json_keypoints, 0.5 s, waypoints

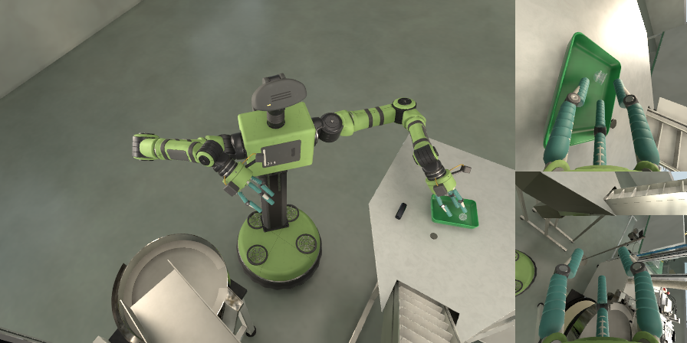R 403 -113 225, 55 61 -57, 55 25 80, 60. L 489 542 41, 66 39 -64, 55 33 77, 43. Camera 943 -189 1160, -57 6 -82, 20 98 -7
{"right": {"points": [337.1, -186.1, 293.6, 381.0, -123.1, 193.0, 425.6, -103.4, 257.0]}, "left": {"points": [409.7, 495.8, 118.3, 506.6, 552.5, 65.3, 471.5, 532.0, 16.9]}}

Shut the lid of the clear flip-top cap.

{"right": {"points": [336.6, -186.5, 293.7, 380.5, -123.4, 193.1, 425.1, -103.7, 257.1]}, "left": {"points": [368.0, 472.1, 185.1, 470.0, 531.7, 139.2, 425.0, 505.3, 76.8]}}
